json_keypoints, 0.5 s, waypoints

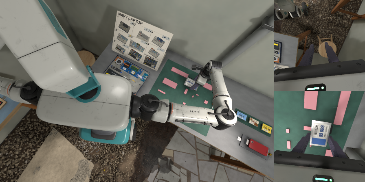R 336 -584 65, 1 -1 -100, 92 -38 1, 69. L 340 401 216, 0 0 -100, -1 100 0, 42. Base. Camera -73 -191 940, 33 1 -95, 12 -99 3
{"right": {"points": [335.0, -582.4, 185.0, 294.6, -566.7, 64.6, 376.9, -601.0, 65.5]}, "left": {"points": [339.4, 401.6, 335.9, 339.6, 432.1, 215.8, 339.9, 370.0, 216.0]}, "base": [0.0, 0.0, 0.000]}

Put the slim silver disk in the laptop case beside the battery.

{"right": {"points": [311.1, -388.0, 185.0, 275.1, -372.6, 64.8, 348.3, -403.9, 65.2]}, "left": {"points": [339.5, 401.8, 335.7, 339.7, 432.3, 215.6, 340.1, 370.2, 215.9]}, "base": [-0.1, 0.0, 0.000]}
